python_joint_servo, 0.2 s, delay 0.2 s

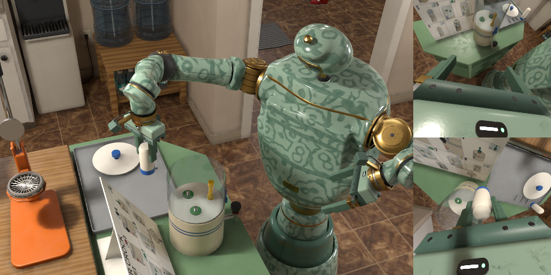R joints 114 39 -85 78 154 -140 -83, 531 -262 337, 0 -1 -100, -4 -100 1, 39. L joints 52 82 -15 139 -82 78 -34, 333 200 337, 26 -70 -66, -94 -35 0, 110. Torso joints 346. Base. Camera 1227 512 1266, -59 -48 -65, -64 77 2
right.servo_j([1.992, 0.686, -1.476, 1.363, 2.693, -2.449, -1.444])
right.gripper.move(0.039)
left.servo_j([0.913, 1.434, -0.269, 2.428, -1.431, 1.369, -0.596])
left.gripper.move(0.110)
torso.move(0.346)
base.move(0.000, 0.000, 0.000)

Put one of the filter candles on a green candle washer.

right.servo_j([2.030, 0.591, -1.458, 1.508, 2.769, -2.410, -1.828])
right.gripper.move(0.029)
left.servo_j([0.918, 1.429, -0.271, 2.428, -1.435, 1.374, -0.593])
